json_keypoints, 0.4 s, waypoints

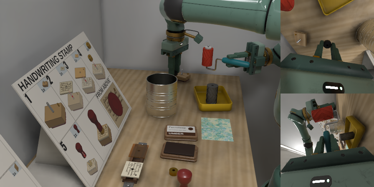R 347 -101 945, 64 77 0, 1 0 -100, 21. L 525 -10 901, 1 0 -100, 8 100 0, 25. Base. Camera -19 1025 1361, 50 -75 -43, -83 -55 -1
{"right": {"points": [270.2, -192.8, 944.7, 346.6, -100.4, 965.6, 347.1, -100.6, 924.9]}, "left": {"points": [523.4, -10.0, 1020.7, 526.6, 12.2, 900.7, 522.9, -32.3, 900.7]}, "base": [0.0, 0.0, 0.000]}

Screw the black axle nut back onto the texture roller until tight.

{"right": {"points": [270.1, -192.8, 944.9, 346.7, -100.5, 955.6, 346.9, -100.6, 935.6]}, "left": {"points": [511.0, -21.7, 1112.5, 508.3, -12.5, 992.5, 515.3, -31.2, 992.6]}, "base": [0.0, -0.1, 0.000]}
